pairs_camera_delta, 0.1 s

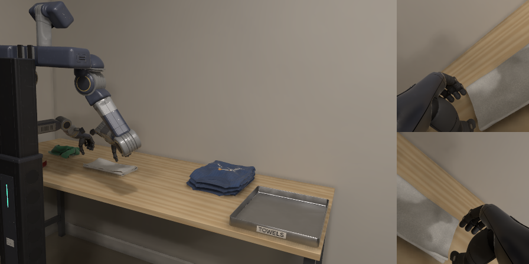R -429 136 1827, 3 93 38, 41 -36 84, 48, tips 15 15 124, 21 78 126, 4 79 125, -12 79 122, -27 81 109. L -643 107 1925, 5 93 38, -45 36 -82, 49, tips 15 -15 124, 21 -79 125, 4 -79 125, -13 -79 122, -27 -81 109. Base. Camera 607, 5 -98 -19

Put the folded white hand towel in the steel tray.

R: position x=-7 y=+18 z=+8 rotation rx=-1.4 ry=-2.5 rz=-0.4 grip=-1 thumb thumb_x=+0 thumb_y=+0 thumb_z=+0 ring ring_x=+0 ring_y=+0 ring_z=+0 little little_x=+0 little_y=+0 little_z=+0 | L: position x=+6 y=+20 z=+1 rotation rx=-1.6 ry=+2.3 rz=+1.0 grip=-1 thumb thumb_x=+0 thumb_y=+0 thumb_z=+0 ring ring_x=+0 ring_y=+0 ring_z=+0 little little_x=+0 little_y=+0 little_z=+0
